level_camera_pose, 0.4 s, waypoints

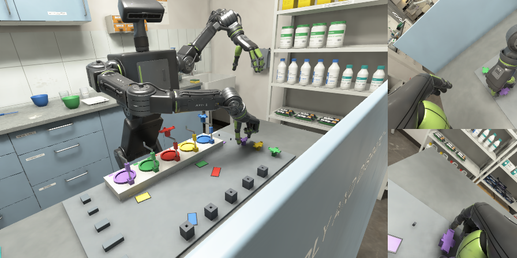R 184 385 784, 2 100 1, 74 -2 67, 34, tips 15 13 124, 15 80 125, 7 44 74, -10 40 66, -21 39 60. L 211 124 921, 0 100 0, -67 0 75, 96, tips 15 12 123, 21 -106 124, 4 -106 125, -13 -107 122, -28 -104 102. Base. Camera 423, -2 39 92, 100 6 0
R546596446502600501574498567034t500500500i500500500m500500500r500500500l500500500 L553531480500600500433500575096t500500500i500500500m500500500r500500500l500500500 B500500500

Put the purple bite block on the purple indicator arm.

R546596446502600502574498567026t500506500i500495500m500500499l500501500
